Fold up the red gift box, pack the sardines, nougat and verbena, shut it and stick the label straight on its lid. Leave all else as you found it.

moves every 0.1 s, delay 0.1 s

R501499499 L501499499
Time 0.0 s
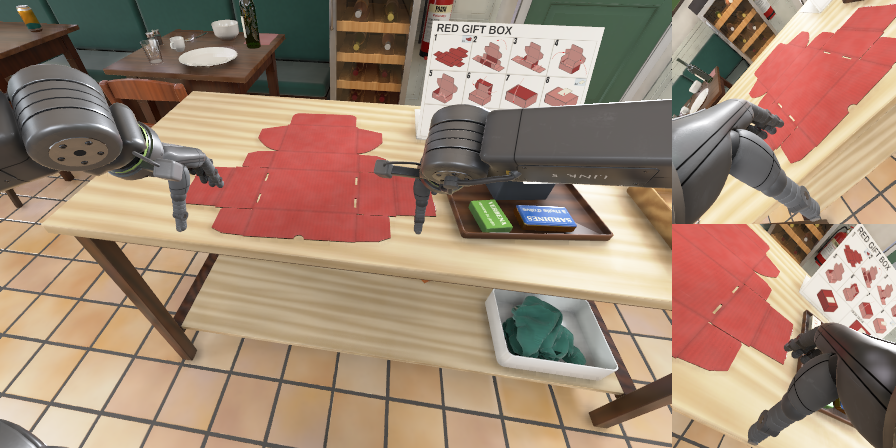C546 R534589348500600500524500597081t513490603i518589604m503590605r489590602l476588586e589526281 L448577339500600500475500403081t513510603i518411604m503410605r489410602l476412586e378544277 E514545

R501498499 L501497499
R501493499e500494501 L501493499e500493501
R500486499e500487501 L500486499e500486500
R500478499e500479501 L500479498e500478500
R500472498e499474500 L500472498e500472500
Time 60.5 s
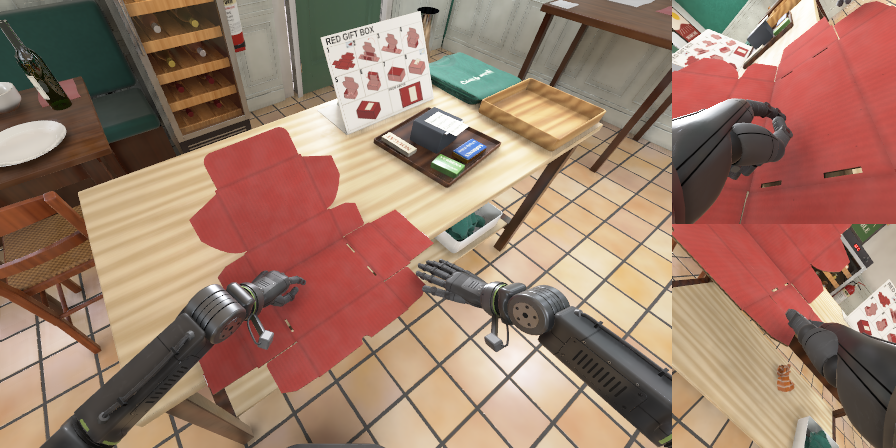C551 R559659327491598517435482573025t547587563i522620583m503629586r485621581l466605570e608601238 L471655326512599512446517418000t528435580i525408602m504466554r491468550l482468546e404616245 E500550

R460493496500499504500i500502498 L466492486501514498500
R446495495500500503500e469530500 L459493480501509497500
R435497495501501502500i500501498 L453494475501505497500
R429498495501502502500i500501498 L450495472501503497500
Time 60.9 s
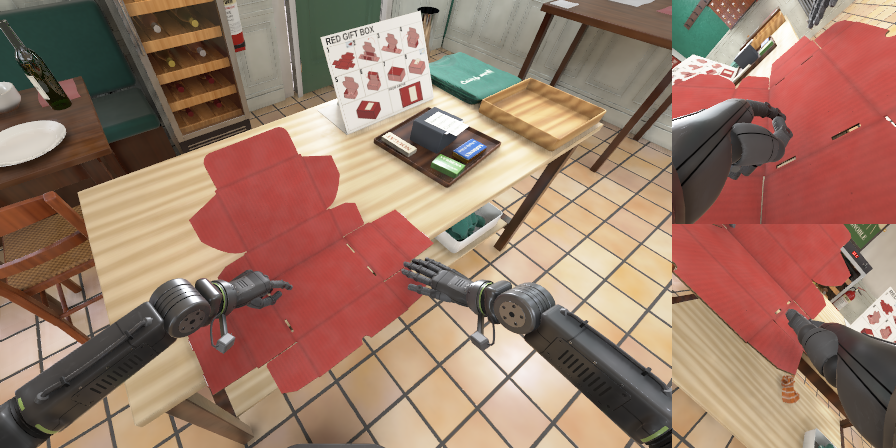C551 R548657326486598516434479572025t547587563i522620582m503629586r485621581l466605570e604606239 L461652322515598511432519429000t528435580i525408602m504466554r491468550l482468546e390604246 E500550

R427498495 L450496471502503497500
R427499495502502501500i500501499 L451496472501503497500
R432500495i500502498 L454497477501503496500
R441502496502501502500 L458498485501501496500e480451499
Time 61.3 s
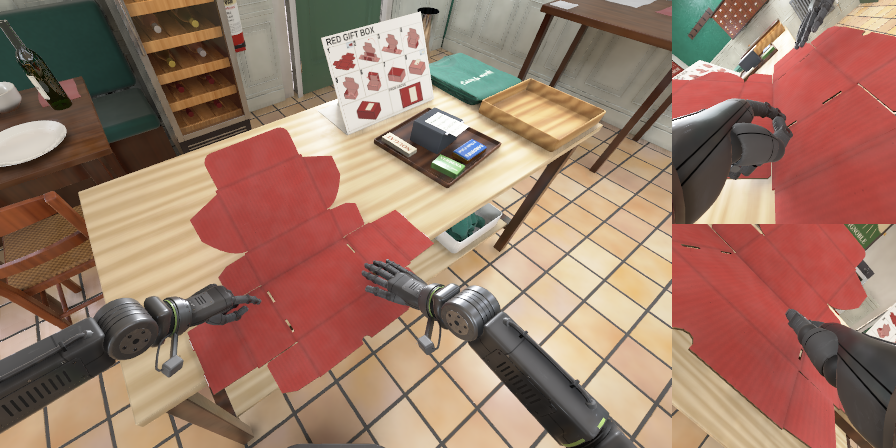C550 R522657325485597517436477574025t547587563i522620583m504629586r485621581l466605570e584621240 L444651313520597512430523432000t528435580i525408602m504466554r491468550l482468546e374581241 E500550

R448503496502501502500i500502498 L461499492501500496500e489471492
R449507495503501502500 L462500498501500495500e498497479
R443512493503501503500 L457500504502501492500
R440516492504501503500e455510498 L453500511503502490500
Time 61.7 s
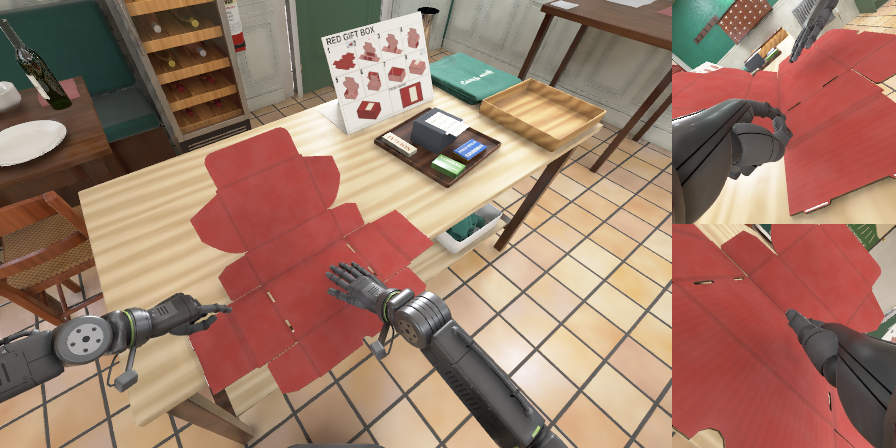C551 R506658324484597519438475574025t547587563i522621581m503629586r485621581l466605570e573625239 L432651310524596513431526433000t528435580i525408602m504466554r491468550l482468546e372574239 E500550

R443518492504501503500e465506503 L452501518504502488500
R455517494504501503500e476503505 L459504526503502488500
R471517495e485502503 L470506534502502488500
R485516497502500502500 L480508540501502489500
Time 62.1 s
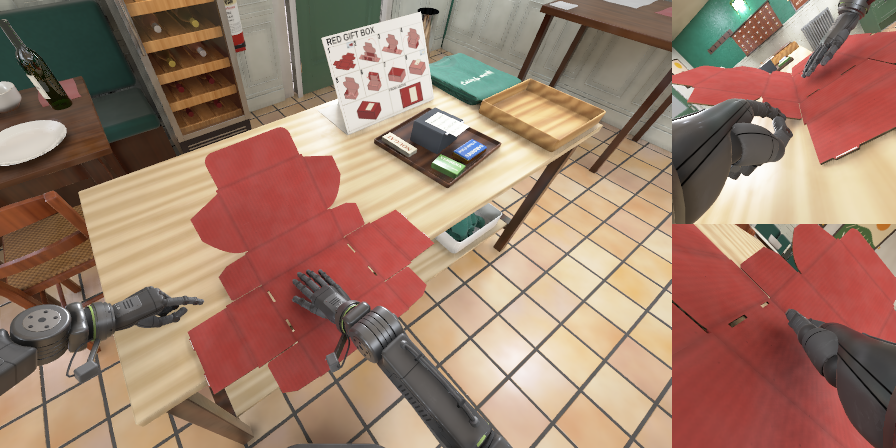C550 R488663323481595523439470574025t547587563i522621581m504629586r485621581l466605570e561628240 L418651316535592515433536435000t528435580i525408602m504466554r491468550l482468546e376584232 E500550

R494516497502500502500 L486509543501501489500
R497515498502500502500 L488510545500501490500
R498514497502500502500 L488510545500501490500
R499513498i501500500m501499501r500501500 L491508538500502492500
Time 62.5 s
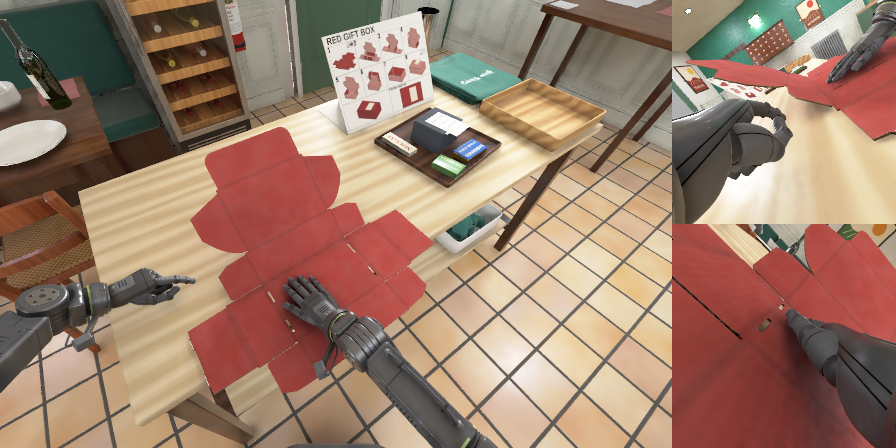C551 R484668322479594526440467573026t547587563i522621581m503630584r485622581l466605570e558628240 L412654329548587515437546437000t528435580i525408602m504466554r491468550l482468546e384597244 E500550

Rr500501500 L495504525500501495500
Rr501499502
Ri502498502m502496505r501496505l500499501 L500500503
Ri502497503r501495506
